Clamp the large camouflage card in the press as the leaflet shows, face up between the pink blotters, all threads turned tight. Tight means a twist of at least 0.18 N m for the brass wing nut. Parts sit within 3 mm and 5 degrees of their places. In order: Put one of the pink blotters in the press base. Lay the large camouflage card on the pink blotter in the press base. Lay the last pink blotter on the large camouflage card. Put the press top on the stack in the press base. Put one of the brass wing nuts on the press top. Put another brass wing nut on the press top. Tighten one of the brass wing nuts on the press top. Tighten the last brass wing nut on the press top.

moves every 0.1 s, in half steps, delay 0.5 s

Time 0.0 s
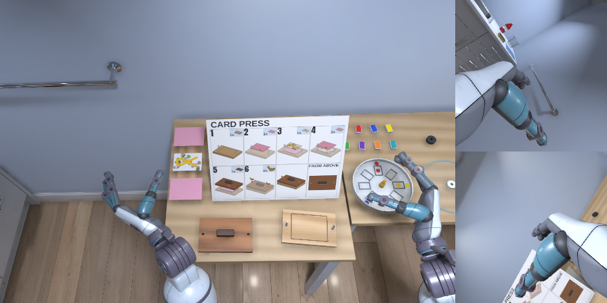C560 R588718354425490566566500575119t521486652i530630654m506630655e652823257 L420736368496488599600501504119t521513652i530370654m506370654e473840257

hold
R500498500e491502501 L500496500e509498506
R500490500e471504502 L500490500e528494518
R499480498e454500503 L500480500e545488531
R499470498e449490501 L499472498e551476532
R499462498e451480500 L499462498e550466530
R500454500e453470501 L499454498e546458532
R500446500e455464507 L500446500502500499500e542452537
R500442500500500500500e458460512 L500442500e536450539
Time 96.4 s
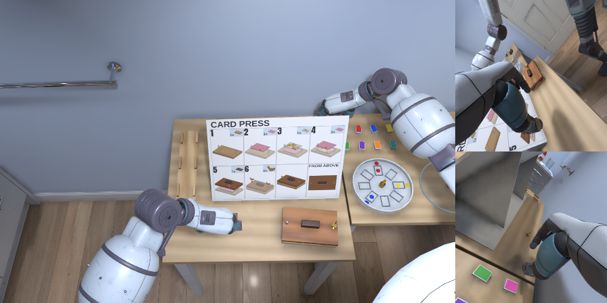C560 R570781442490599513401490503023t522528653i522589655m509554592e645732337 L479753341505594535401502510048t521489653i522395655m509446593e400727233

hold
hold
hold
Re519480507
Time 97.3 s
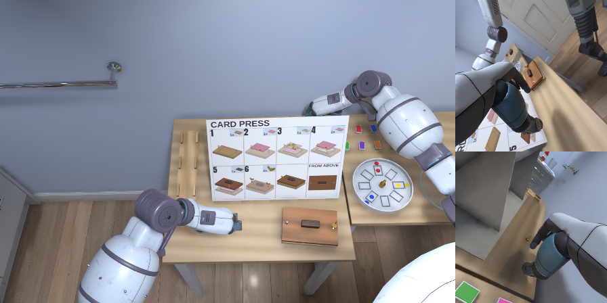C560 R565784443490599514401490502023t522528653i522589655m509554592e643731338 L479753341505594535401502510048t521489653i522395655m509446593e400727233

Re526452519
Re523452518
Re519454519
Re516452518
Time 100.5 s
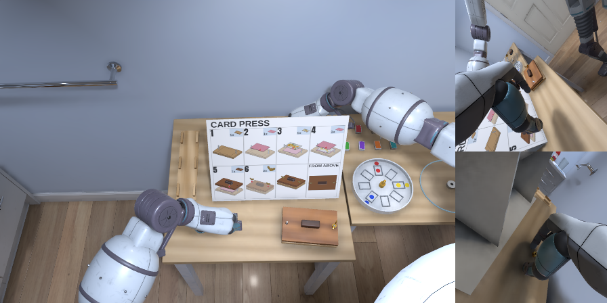C560 R549792439494599514400495495023t522528653i522589655m509554592e645708353 L479753341505594535401502510048t521489653i522395655m509446593e401727233

hold
R498500501500498500500
R497500502500498496500
R496498505501498494500t499499500
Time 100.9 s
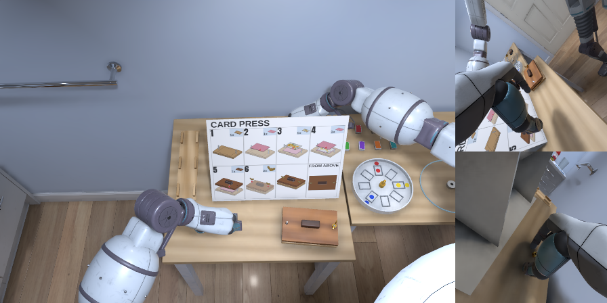C560 R549792439495599514400495495023t521528653i522589655m509554592e645708353 L479753341505594535401502510048t521489653i522395655m509446593e401727233

R495498508t500499500
R496500509t501500500
R497500511
R499498513499502498500t500501500
R499498510499506498500
R498500508500512500500
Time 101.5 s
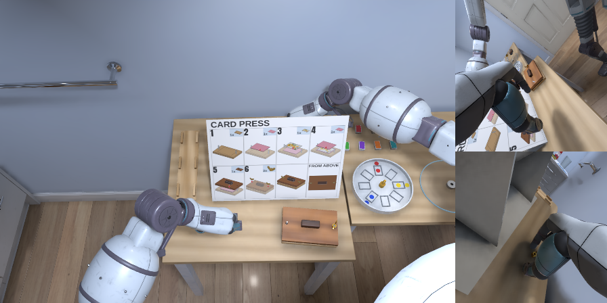C560 R548792440497599514400498493024t521527653i522589655m509554592e643707354 L479753341505594535401502510048t521489653i522395655m509446593e401727233

R500502507500514500500
R502500506500514500500
R503498508500514500500
R503500505500512500500
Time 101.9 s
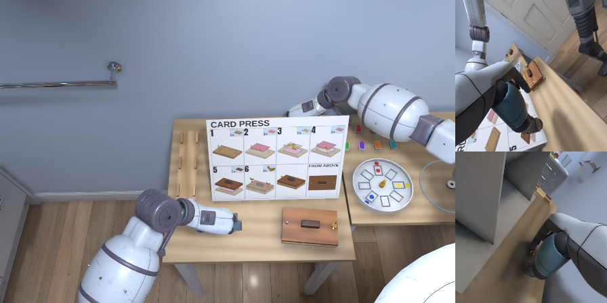C560 R547791442498599513400498495023t521528653i522589655m509554592e641707355 L479753341505594535401502510048t521489653i522395655m509446593e401727233

R502502503500508500500
R501500502
hold
hold
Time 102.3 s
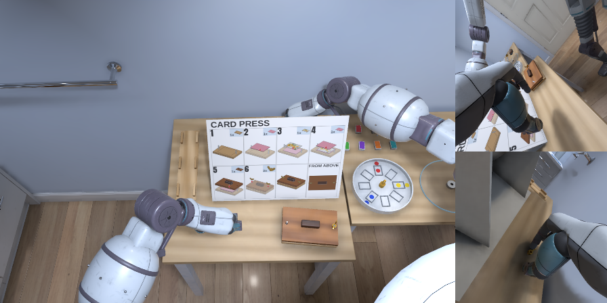C560 R548791443499599513400498505023t521528653i522589655m509554592e643707355 L479753341505594535401502510048t521489653i522395655m509446593e401727233

R499500503500502500500
R497500507499506498500
R500500507499508498500
R502500506499510498500
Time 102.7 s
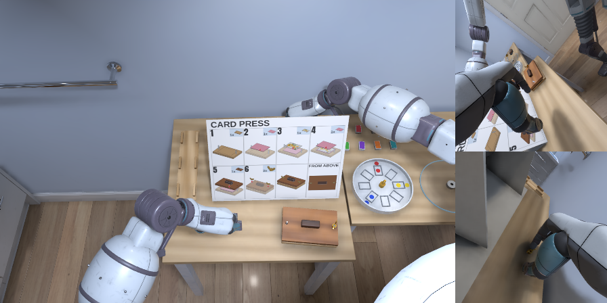C560 R548791444500599513400498508023t521528653i522589655m509554592e643706355 L479753341505594535401502510048t521489653i522395655m509446593e401727233

R506502506500510500500
R506500506499510503500
R502500506500506504500
R490500506501502509500
